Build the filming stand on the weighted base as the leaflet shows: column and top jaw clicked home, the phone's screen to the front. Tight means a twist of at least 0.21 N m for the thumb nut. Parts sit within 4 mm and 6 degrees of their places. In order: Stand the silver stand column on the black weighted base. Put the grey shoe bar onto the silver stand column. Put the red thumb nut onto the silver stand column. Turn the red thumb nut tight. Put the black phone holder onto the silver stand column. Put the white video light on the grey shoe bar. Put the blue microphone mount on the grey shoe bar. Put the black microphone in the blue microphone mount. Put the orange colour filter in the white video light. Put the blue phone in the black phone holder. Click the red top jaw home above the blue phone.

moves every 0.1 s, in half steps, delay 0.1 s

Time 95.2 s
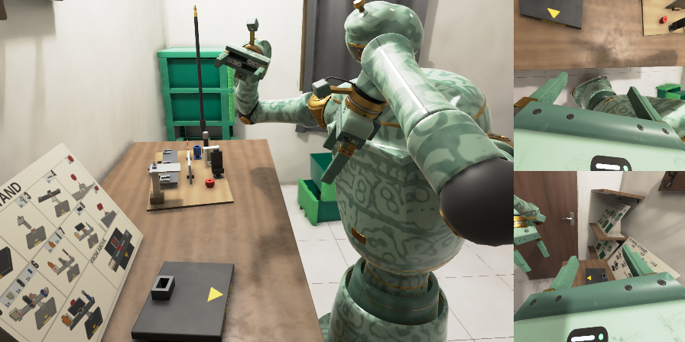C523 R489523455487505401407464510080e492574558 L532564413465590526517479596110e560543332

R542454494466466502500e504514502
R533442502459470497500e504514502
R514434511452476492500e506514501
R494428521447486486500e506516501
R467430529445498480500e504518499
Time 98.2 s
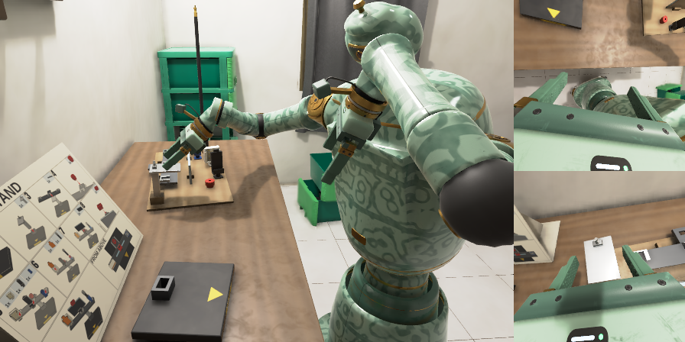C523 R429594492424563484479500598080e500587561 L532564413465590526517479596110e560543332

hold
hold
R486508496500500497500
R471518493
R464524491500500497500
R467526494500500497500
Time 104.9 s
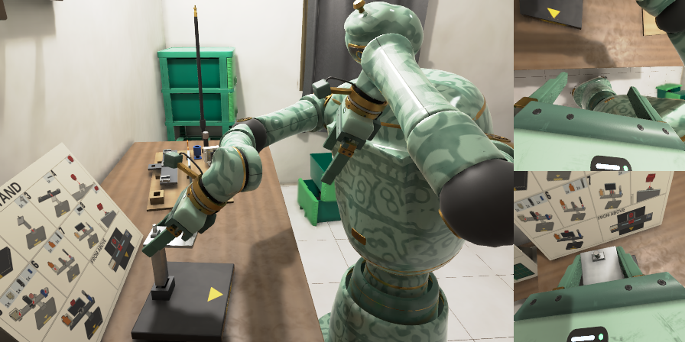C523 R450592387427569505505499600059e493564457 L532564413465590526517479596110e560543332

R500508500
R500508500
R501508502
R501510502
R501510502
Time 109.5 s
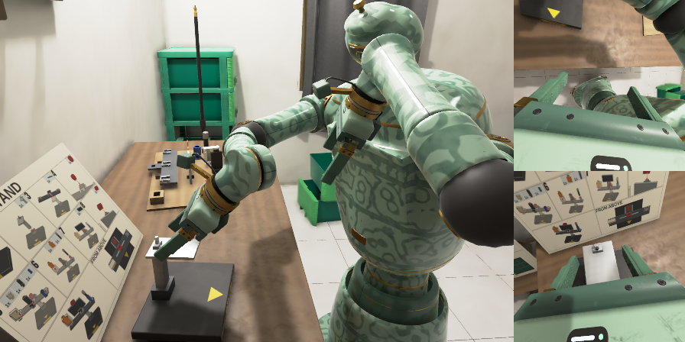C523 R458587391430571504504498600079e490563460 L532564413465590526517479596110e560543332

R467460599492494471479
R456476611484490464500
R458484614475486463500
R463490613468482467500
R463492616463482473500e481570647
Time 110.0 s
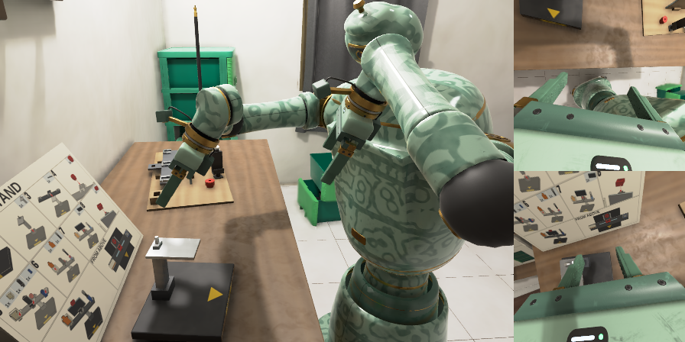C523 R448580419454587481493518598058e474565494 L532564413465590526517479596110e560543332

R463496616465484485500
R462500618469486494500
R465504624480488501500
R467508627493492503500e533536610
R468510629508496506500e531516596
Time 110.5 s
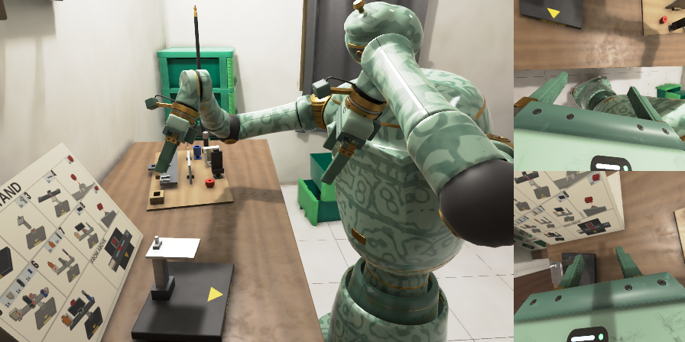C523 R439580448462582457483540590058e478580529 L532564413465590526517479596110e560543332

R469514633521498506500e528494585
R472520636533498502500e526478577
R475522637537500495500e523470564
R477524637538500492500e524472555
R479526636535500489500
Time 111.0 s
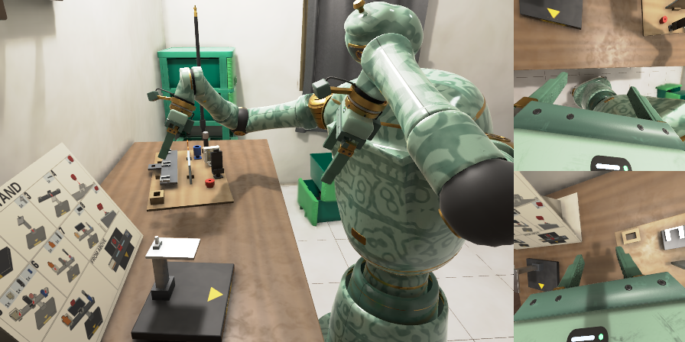C523 R431585484462589476481518597058e486576549 L532564413465590526517479596110e560543332

R481528634528498487500
R481528632521498488500
R480530630512498493500
R479532626
R479536626e543506543
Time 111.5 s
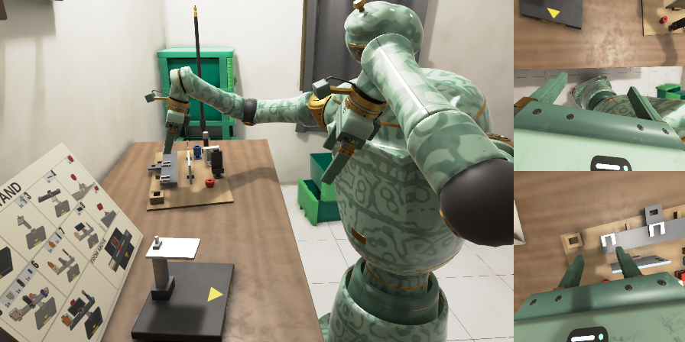C523 R425593519470595493479501598058e496574562 L532564413465590526517479596110e560543332

R478538621503500500500
R476540607
R478540590
R483536565
R487532541
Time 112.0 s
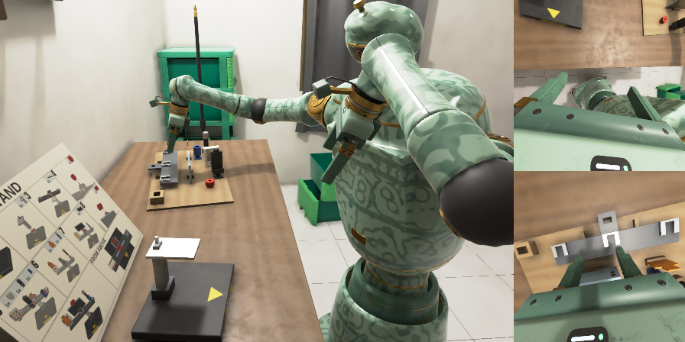C523 R419604548470595493479500598058e502575568 L532564413465590526517479596110e560543332

R494518518
R498506504
hold
hold
hold
hold
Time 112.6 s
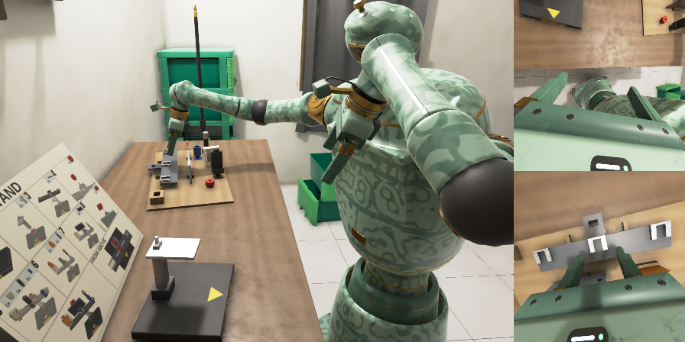C523 R417607551469595494479500598058e502576568 L532564413465590526517479596110e560543332

hold
R495516497
R488532494
R484542493
R485540494
R489532496500500500500
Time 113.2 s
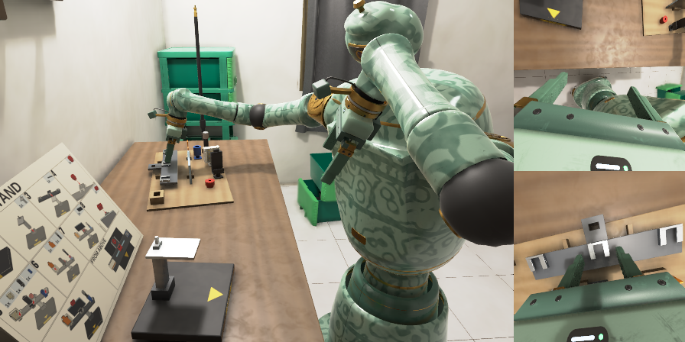C523 R414617550470595494479500598058e500581565 L532564413465590526517479596110e560543332

R494520499
R499510498
hold
hold
R501498502500500500460
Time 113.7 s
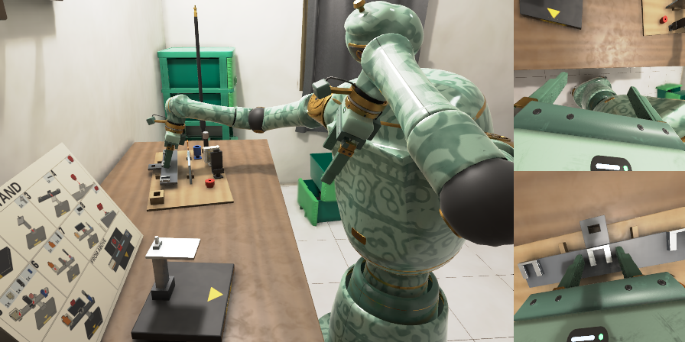C523 R413619550470595494479500598058e500582564 L532564413465590526517479596110e560543332

R500498500500500500460
R500498500500500500460
R500498500500500500490
R501498502500500500490
R503498500500500500490
hold
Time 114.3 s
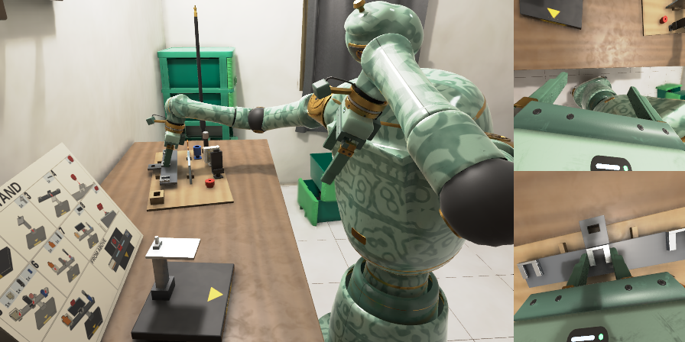C523 R413619550470595494479500598039e500582564 L532564413465590526517479596110e560543332

hold
R500498500
hold
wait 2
R501478502
R501462502
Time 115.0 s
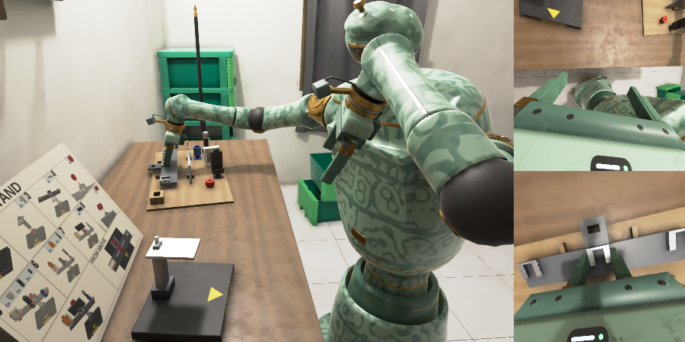C523 R413617550470595494479500598039e500582563 L532564413465590526517479596110e560543332

R500470500
R502486499
hold
hold
hold
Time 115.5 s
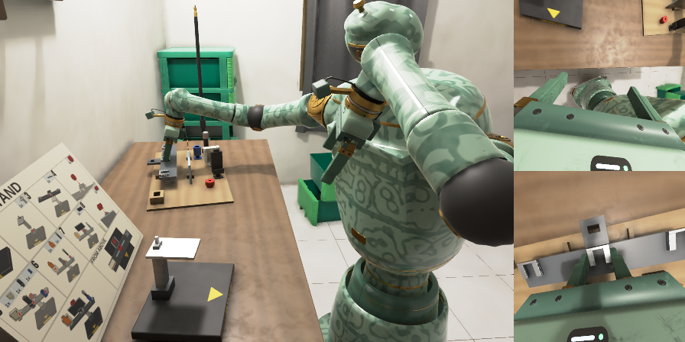C523 R413613550470595494479500598039e499580564 L532564413465590526517479596110e560543332

R500490500 L503492500
R503478500e502482499 L504480502e510480502
R503464500e504466499 L504468502e518466503
R504454502500500503500e503458497 L506458501500500503500e523458502
R503448500e503458495 L503452500e521456504
R500446500e501454492 L500448500e519452505
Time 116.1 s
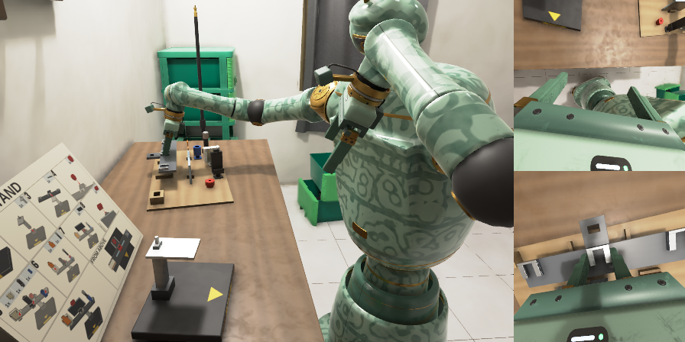C523 R413605550469595494479500598039e499572563 L533556413464590526517479596110e564533333

R502454499e501456492 L503456500e519456505
R502454499e501456492 L503456500e519458505
R501452502e502456493 L502456499e518456506
R503458500e502460493 L502460499e517460505
R502462499e502462493 L500462500e514462504
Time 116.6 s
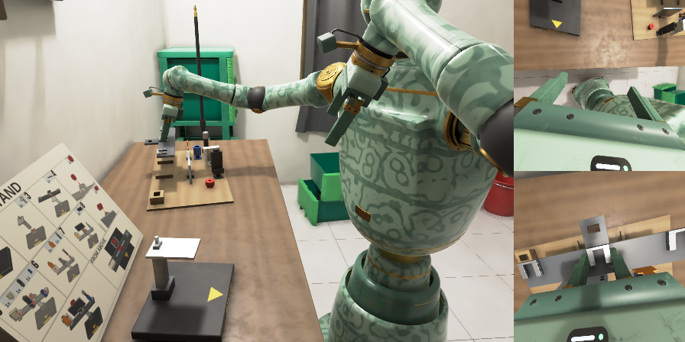C523 R413593550469595493479500598039e500560560 L533544413464590526517479596110e569522334

R501462502e501462492 L501464502e514464504
R500460500e501460492 L503462500e514462504
R502460499e501460492 L502462499e514462504
R503458500e501458492 L502462499e514462504
R503456500e501454492 L500458500e514458504
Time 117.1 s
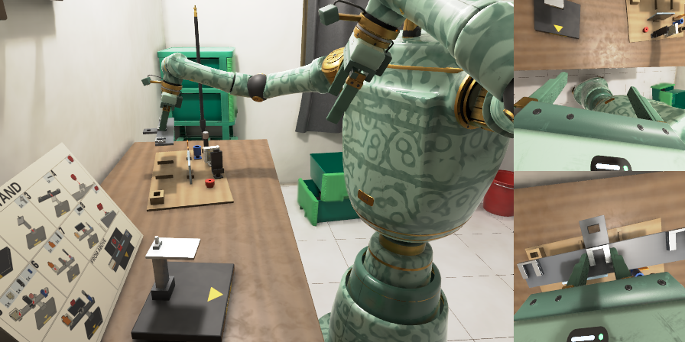C523 R413583550469595494479500598039e500549558 L533533413464590526517479596110e573511336

R502454499e500452490 L500454500e514454504
R500456500e500452490 L502456499e512456506
R502456499e500452490 L502458499e512458506
R502460499e501454489 L500462500e511458504
R501468502502500499500e501456489 L500470500e513462503
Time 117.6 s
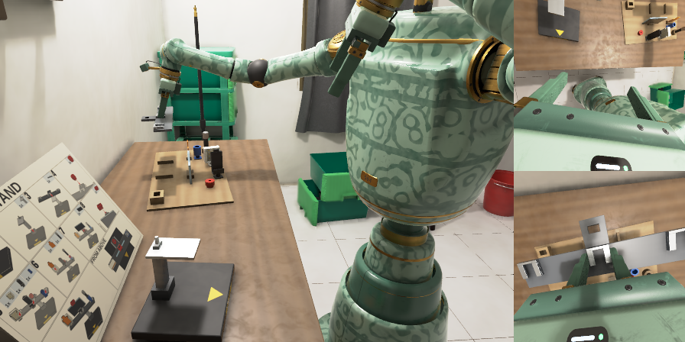C523 R413571550469595494479500598039e500536555 L532522413464590526517479596110e577499337

R500478500e500470490 L500480500502500499500e508476501
hold
hold
hold
L502496499
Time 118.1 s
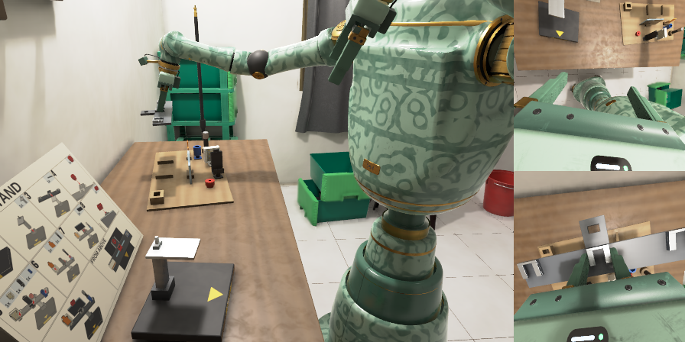C523 R413568550470595494479499598039e500532554 L532519413465590526517478596110e578497337

R503496500
hold
B503506509
B508518525
L502500490500500500500 B512530542
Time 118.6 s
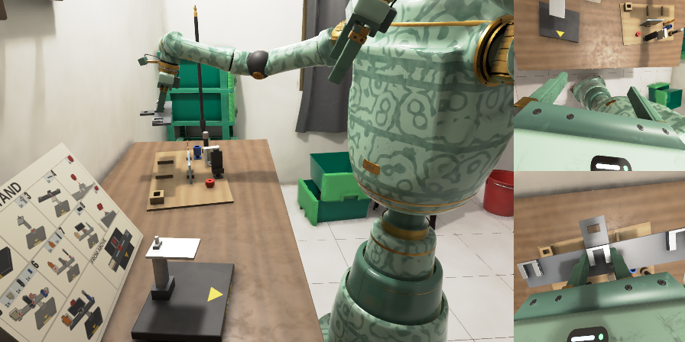C523 R411569545470595493477500597039e497532547 L533518411464590525515479597110e582496332

B515539554
B517544560
B517542558
B514535548
L501498507 B510524534
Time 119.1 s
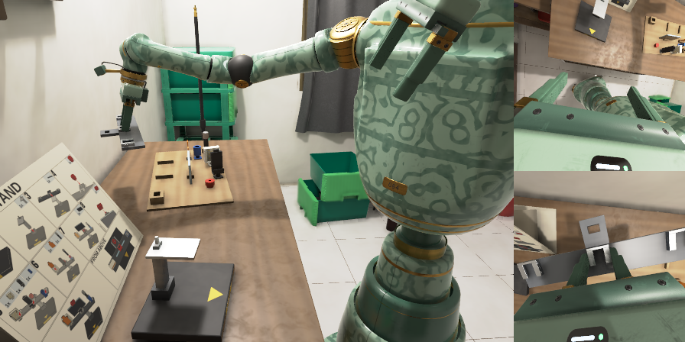C523 R401568480472595488458499591039e485532501 L548519373460590518495478598110e612496308

B505511516
hold
hold
hold
hold
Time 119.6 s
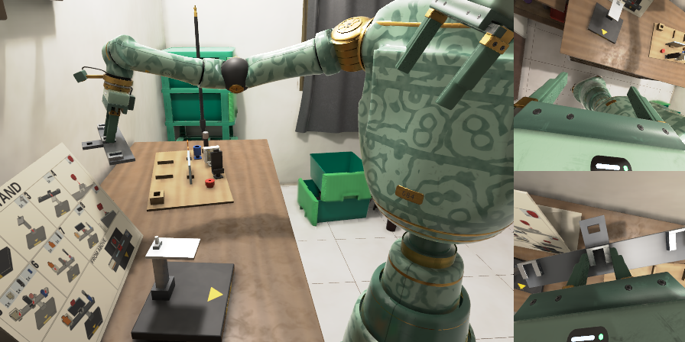C523 R401568468473595486454500589039e484532495 L552518367459590516491479597110e616496306

hold
hold
hold
hold
hold
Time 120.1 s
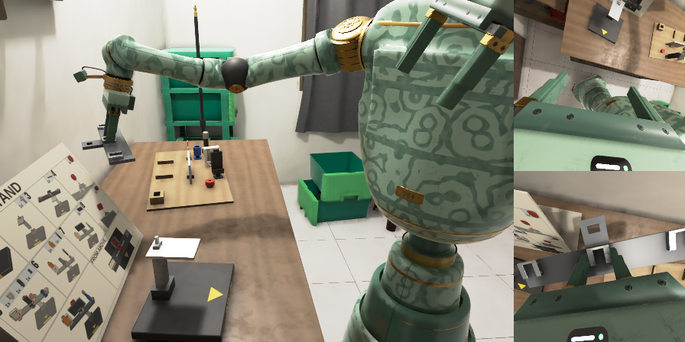C523 R401568468472595486454500589039e484532495 L552518367459590516491479597110e616496306

R513486487
R525478474500502500500
R540474457498506501500
R552476437497508503500
R562482418495512504500
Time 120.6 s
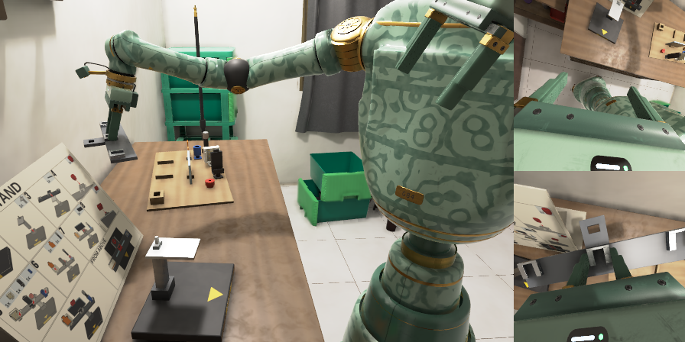C523 R407564461471595487457500590039e486535498 L552518367459590516491479597110e616496306

R571490406492514506500
R576496400488516507500
R577502398487516506500
R577506398487518503500
R576510397490518500500
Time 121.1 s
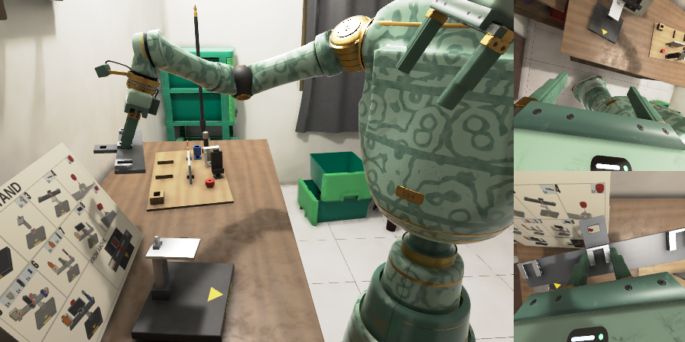C523 R429563432463591483473506596039e487540497 L552518367459590516491479597110e616496306

R577514398495520497500
R578518400498520491500
R577522404504520489500
R575526405508520491500
R574532407509518492500
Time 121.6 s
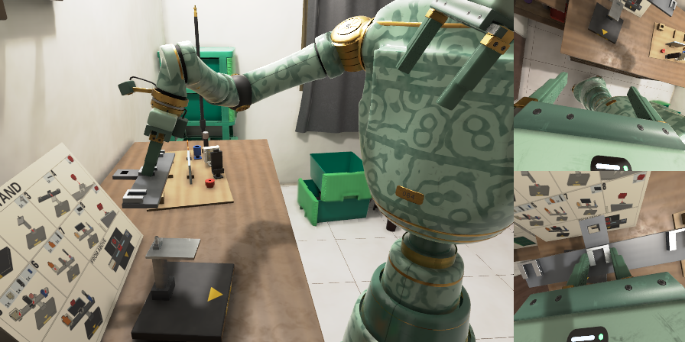C523 R449570405467594492493506600039e485543476 L552518367459590516491479597110e616496306

R570538412511516494500e511512403
R560544425507514497500
R548546438503512500500
R528544464
R513540487
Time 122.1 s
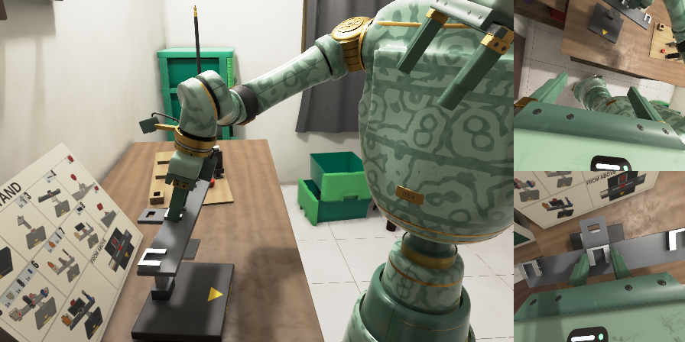C523 R463581387469595502505500600039e489547456 L552518367459590516491479597110e616496306

R504522499
R501506502500500500500
hold
hold
hold
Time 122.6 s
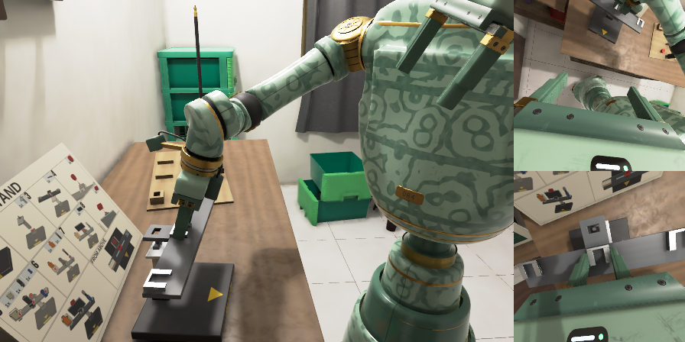C523 R463585386469595502505500600039e490549456 L552518367459590516491479597110e616496306

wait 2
R500500500
R500504500502500499500
R500508500
R500508500
R501508502
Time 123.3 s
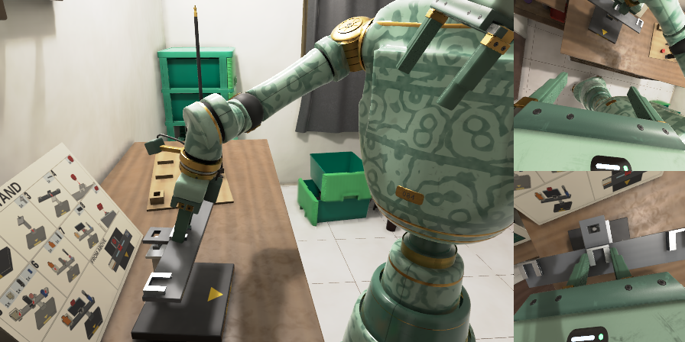C523 R463587386470595502505499600039e491549456 L552518367459590516491479597110e616496306

R501508502
R501510502
R503510500
R503508500
R500508500
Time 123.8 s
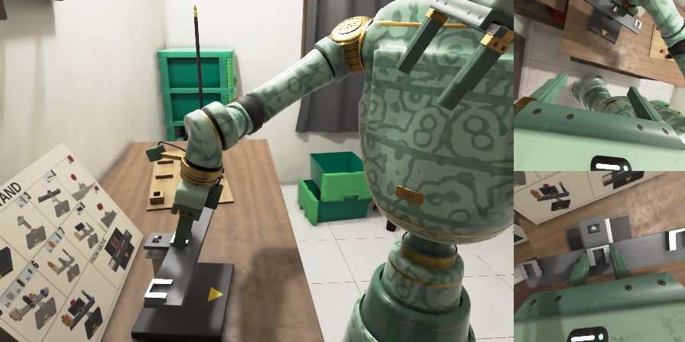C523 R463590386470595502505499600039e491551456 L552518367459590516491479597110e616496306

R500508500
R501508502
R501508502
R501512502
R500498500500500500500
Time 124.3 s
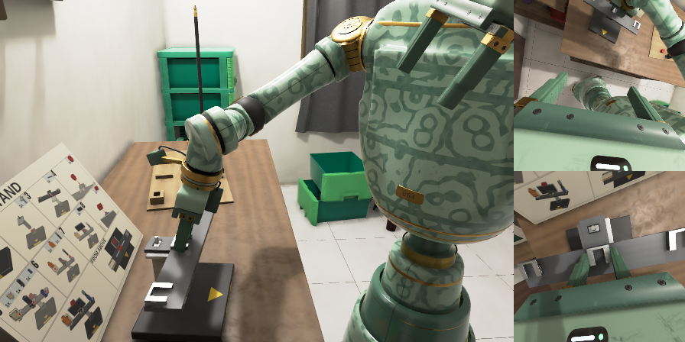C523 R463592386470595502505500600039e492551456 L552518367459590516491479597110e616496306

hold
hold
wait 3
R502500499500500500520
hold
hold
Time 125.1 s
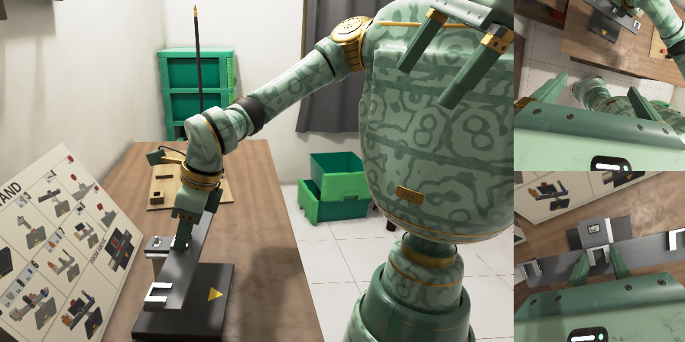C523 R463592386470595502505500600039e492551456 L552518367459590516491479597110e616496306

hold
hold
hold
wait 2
R508472501
R515442503
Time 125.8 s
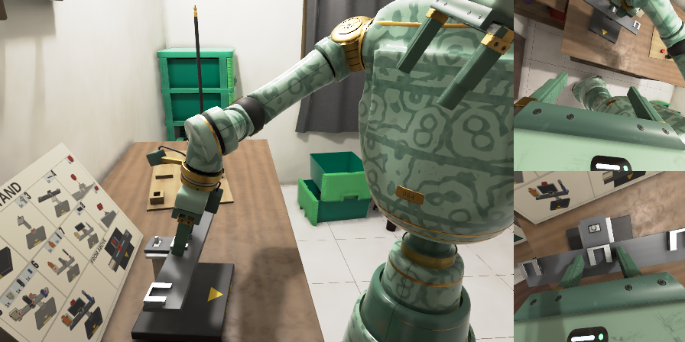C523 R463591386470595502505500600059e491551456 L552518367459590516491479597110e616496306

R515424521499500498500
R509424546498500494500
R494446582490500488500
R482476610482498484488
R479496623472496484500
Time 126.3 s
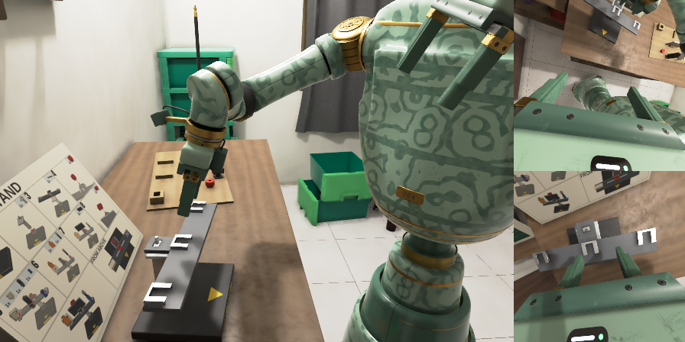C523 R465575399475597496505505600059e485544474 L552518367459590516491479597110e616496306

R480506624466496487500e537524669
R482512623462496492500e558514669
R481516619465496498500e567482667
R484516604477498503500e558456638
R488514587487500506500e548448600
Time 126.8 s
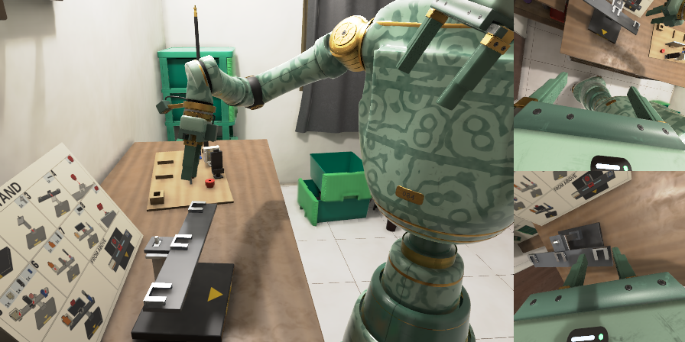C523 R459578432482592465502536593047e499543518 L552518367459590516491479597110e616496306

R489516576491500505500e543448578
R491522590501500504500e551476562
R493532614514502501500e561514546
R495540633526502497500
R497544636535502492500
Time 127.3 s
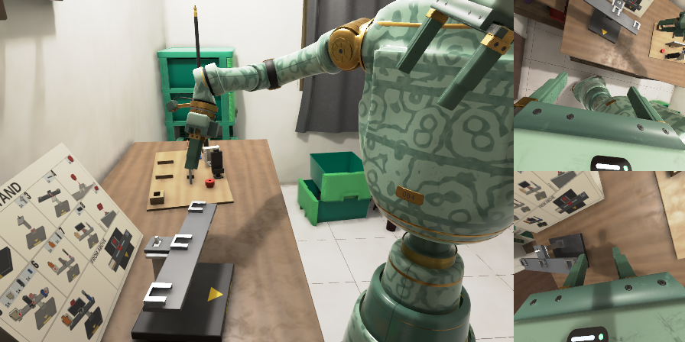C523 R456584458479592466501535594047e514539534 L552518367459590516491479597110e616496306

R500548636539504484500
R505550636538504477500
R509552635532502476500
R511552630524500478500
R512554619516500485500
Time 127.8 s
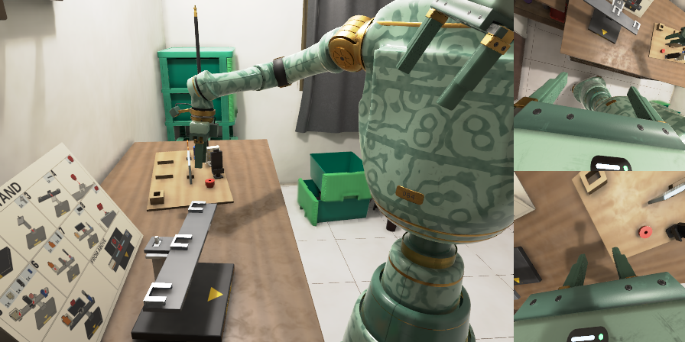C523 R456597494494600495505506600047e520537539 L552518367459590516491479597110e616496306

R511552602508502491500
R510548579505502493500
R506542555503500497500
R504528527
R503510510
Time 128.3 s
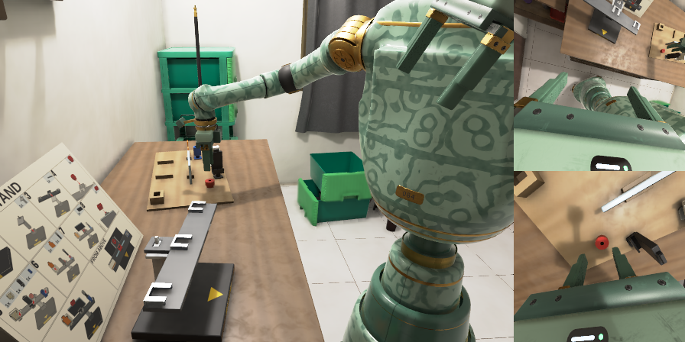C523 R457610515500600499505501600047e525543539 L552518367459590516491479597110e616496306

hold
hold
hold
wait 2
R499520498e499514493
R497540497e497524487
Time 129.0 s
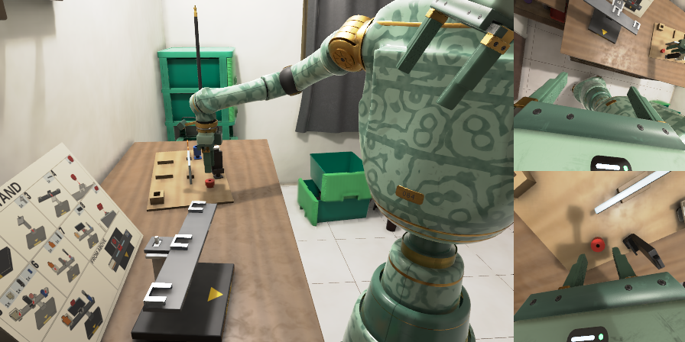C523 R458610515500600500505500600047e525544539 L552518367459590516491479597110e616496306

R497548497
R502546499
R502538499
R500524500
R500512500
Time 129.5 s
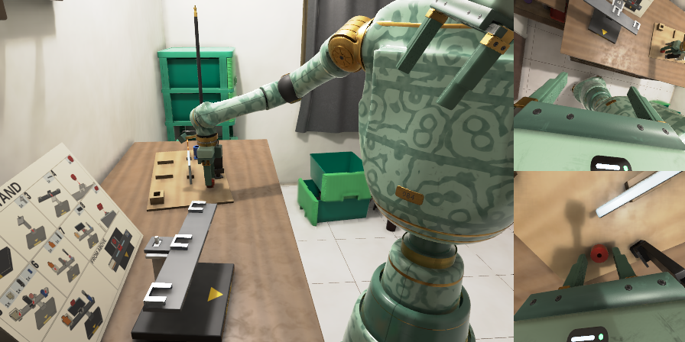C523 R457622515500600500505500600047e525550535 L552518367459590516491479597110e616496306

hold
hold
R501498502500500500460
R501498502500500500460
R500500500500500500462
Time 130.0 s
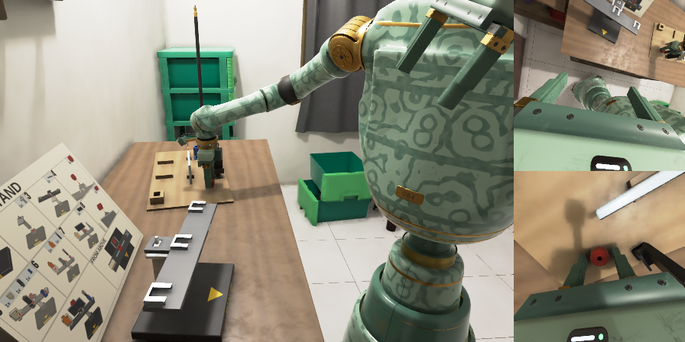C523 R457623515500600500505500600031e525550535 L552518367459590516491479597110e616496306

hold
hold
hold
R500480500
R499460496
R496450473498494501500
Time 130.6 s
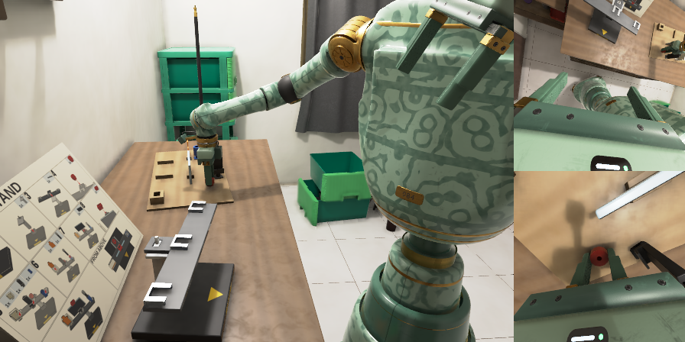C523 R457619515499600500505500600030e525548536 L552518367459590516491479597110e616496306

R490444446498488504500
R485444415498480510500
R480448390494472515500
R481452379491466520500e473500483
R482452373488464523500e475508479
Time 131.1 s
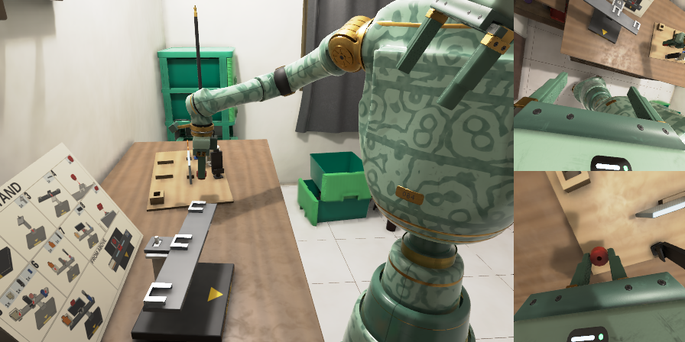C523 R453605491489599496484503599030e518543535 L552518367459590516491479597110e616496306

R482454370486462524500e473512476
R484454369485458525500e468514470
R485456368485456520500e462518459
R491458368490456513500e453522443
R495460370497456505500e444528422
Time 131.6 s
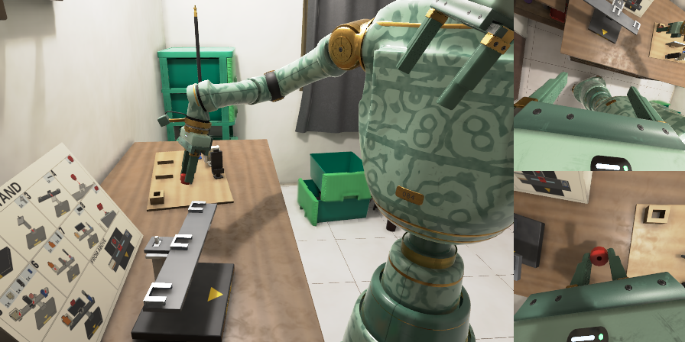C523 R450592452476594477444505582030e508547525 L552518367459590516491479597110e616496306

R496462372503456497500e436530400
R499464372511458491500e431522378
R502464372517458489500e432506359
R504464375524458488500e440490347
R506466377525462490500
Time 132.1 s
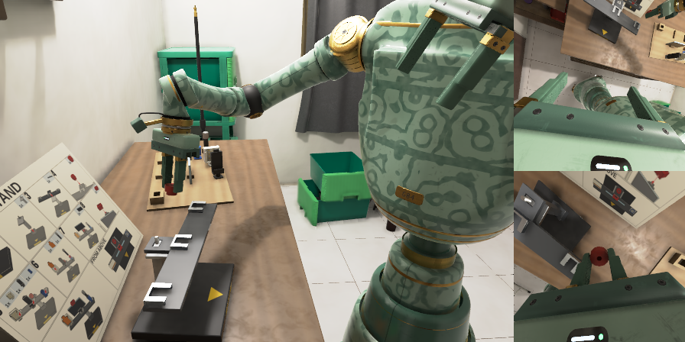C523 R450583421492598484418503557030e490551490 L552518367459590516491479597110e616496306

R506470377524466491500
R506476377521468494500
R504490388513472497500
R505506405507480499500
R505524442503488500500
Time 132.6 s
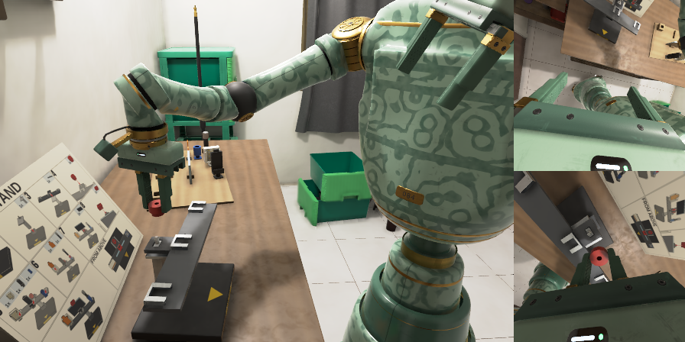C523 R451580390501600500406501533030e488541451 L552518367459590516491479597110e616496306

R501534476
R501528494
hold
hold
hold
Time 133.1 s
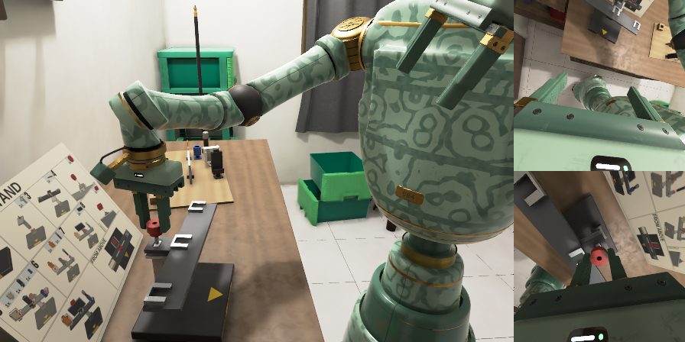C523 R452584387500600500405500531030e490543448 L552518367459590516491479597110e616496306

hold
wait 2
R500502500
R500506500
R502508499
R502510499
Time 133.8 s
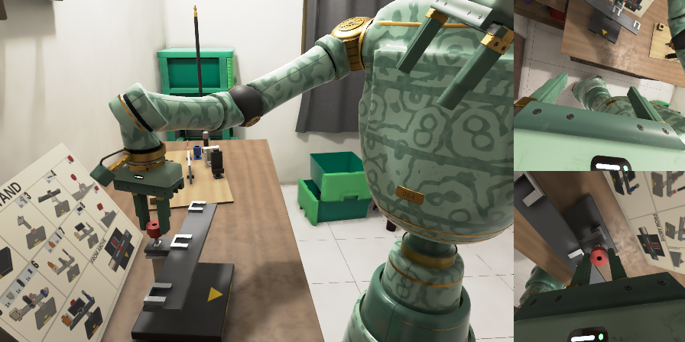C523 R451586387500600500405500531030e490543447 L552518367459590516491479597110e616496306

R500510500
R500510500
R500510500
R500512500
R501512502
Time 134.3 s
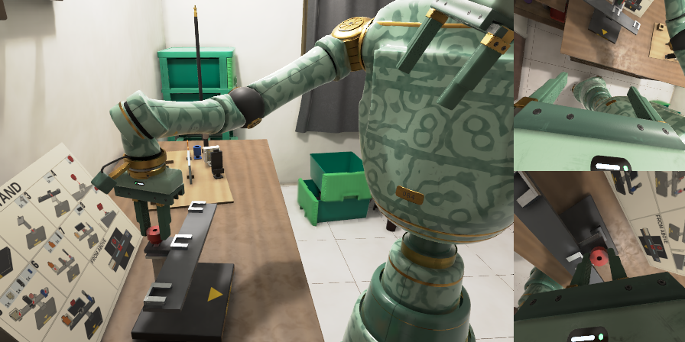C523 R451589387500600500405500531030e491544447 L552518367459590516491479597110e616496306

R500500500
hold
hold
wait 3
R500498500500504500504
R500498500500524500500
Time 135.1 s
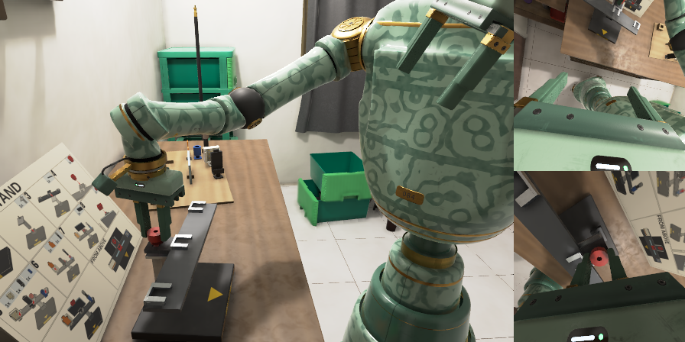C523 R451589387500600500405500532030e491544447 L552518367459590516491479597110e616496306

R500498500498548501500
R502498499500576503500
R500498500500598503500
R500498500500608503500
R500498500500610503500
